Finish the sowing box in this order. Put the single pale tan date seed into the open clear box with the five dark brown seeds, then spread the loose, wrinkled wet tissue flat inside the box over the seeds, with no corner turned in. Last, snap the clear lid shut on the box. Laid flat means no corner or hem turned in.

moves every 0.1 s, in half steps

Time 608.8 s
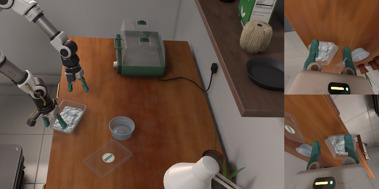C540 R443768502529596502409526533063e374662488 L457767558522596483595474480063e383675590

R530500488507538494500 L499496496490464503500
R528500488509538495500 L499496498490464503488
R528500488509538494500 L499494498491464505500
R528498488507538494500 L499494496491466505496
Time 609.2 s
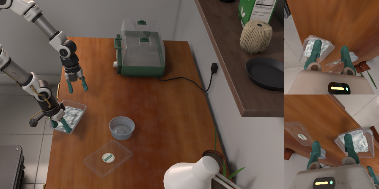C540 R449768500533595500423527558063e377664490 L457767558524595483597477507047e382674588

R528498488507538494500 L499496496490466503500
R528500488507536494500 L499496498490466503495
R528500490507536494500 L499496498490464503500
R527500491507536494500 L498496499491464505496
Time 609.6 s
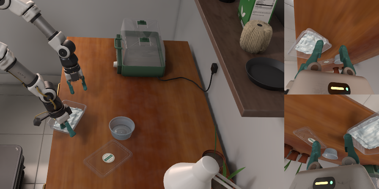C540 R456768497535593495443526578063e380666493 L458766557527595483592480534038e381673586

R526500489507538494500 L497496497491466505500
R528498488507538494500 L499494498490466503496
R528498488509538494500 L499494498490466503500
R526500489509536494500 L499494498490466503496
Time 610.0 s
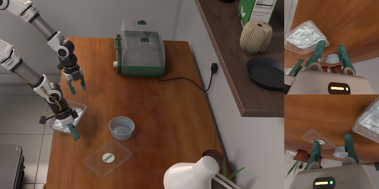C540 R462769495537592491467522592063e383668497 L458765556528594483581486557030e380672584

R528500488507536494500 L499496498490464503500
R528500488507538496500 L497496497491464505495
R528500488507538494500 L498496499491466505500
R525500487507536494497 L499496498490466503496
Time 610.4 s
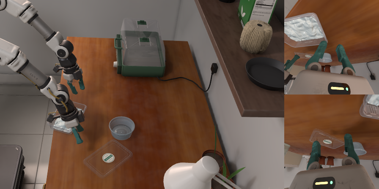C540 R468769492537592485494518598063e387672500 L458765556530594484564493576021e379672582

R526500489507536494497 L499496498492466502500
R527498491507538494500 L499494496493464504496
R526500489507538494500 L497494497491464505500
R528500488507536494500 L498494499490466503496
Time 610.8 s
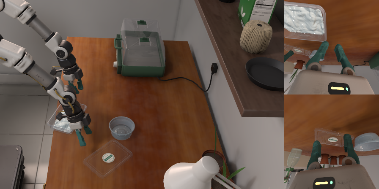C540 R474770489535591480522513597060e391676503 L458764555531594486542499591013e378671578

R528500488509536494500 L499496498490466503500
R526500489509536494500 L499496498490466503496
R528502488507538494500 L499496498490464503500
R528504490507538494500 L497494497491466505500
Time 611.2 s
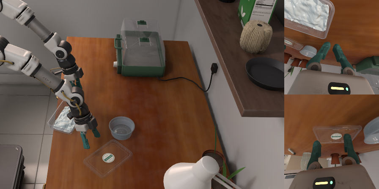C540 R481771487533591476548506588060e395682505 L458764554533594488518507598008e377671576

R530506490507536494500 L498494499491466505500
R534512489507534494500 L500496500492466502492
R538528494505526495500 L499496498492466502500
R537540498503516497500 L499496498490468503500
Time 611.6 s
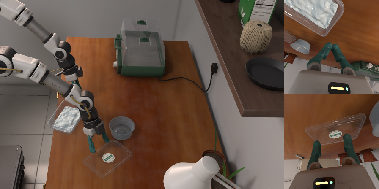C540 R488775485530591473566501575060e400693505 L458763554533594490493513599000e376671572

R523530500 L498496499494478502500
R508512500499502498500
L496498501
hold
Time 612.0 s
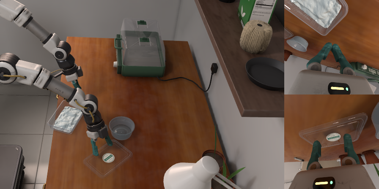C540 R491778485530591472568500574060e402700505 L458763554533594491486515598000e376671571

hold
hold
R498510501 L502498499496494501500
R498522501 L506498498494488500500
